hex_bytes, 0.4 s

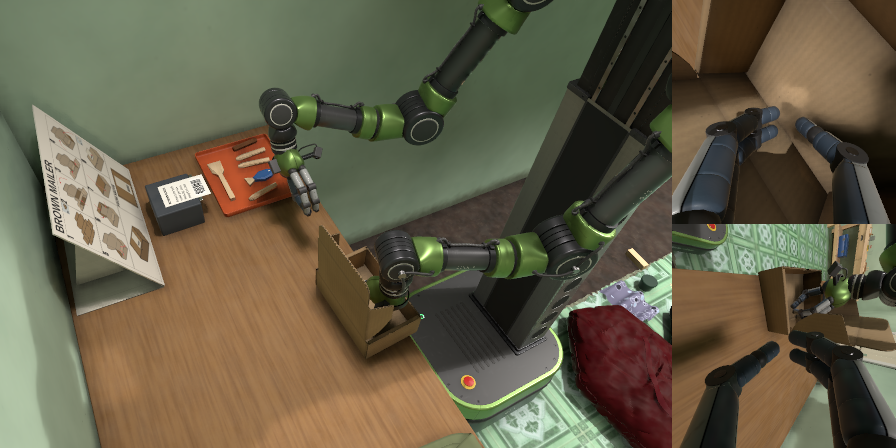R -21 882 804, 42 57 -71, 29 -82 -50, 10, tips 0 -14 146, 12 14 147, -12 13 147. L 84 987 607, -54 82 20, 77 57 -27, 18, tips 0 22 148, 12 -13 147, -12 -13 147. Base. Camera 1019, 4 76 65, 100 -5 0

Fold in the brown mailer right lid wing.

800800800800800800EB18008008008008008008008008006E373E882800800800DD88007B27EA800800800800800800800800800
